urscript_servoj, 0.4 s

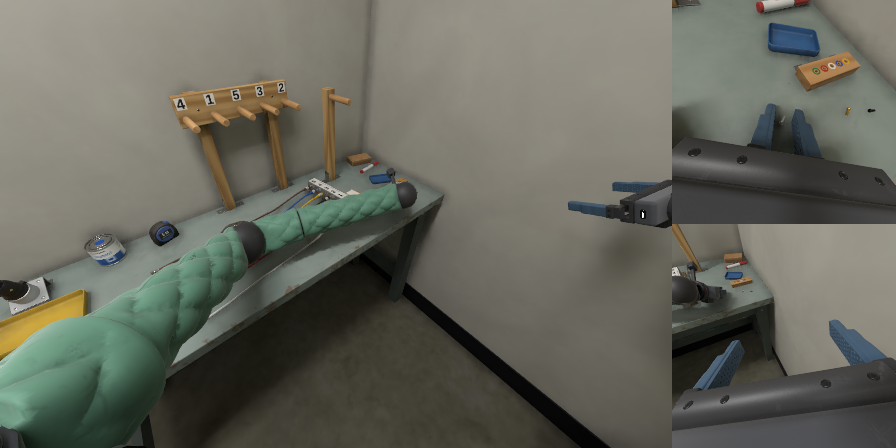R joints 3 49 28 127 -114 73 -14, 661 -533 264, 85 27 -46, 40 -89 22, 110. L joints 64 10 -75 78 10 -78 -104, 982 -114 15, 80 12 -58, 14 -99 0, 22. Torso joints 609. Camera 146 3 576, 75 8 -65, 11 -99 0
servoj([0.0601, 0.8496, 0.4829, 2.2234, -1.9952, 1.2684, -0.2518]) # right
rq_move(0) # right
servoj([1.1137, 0.1715, -1.3101, 1.3621, 0.1762, -1.3531, -1.8088]) # left
rq_move(203) # left
set_torso([0.609])

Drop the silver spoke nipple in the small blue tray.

rq_move(254) # left
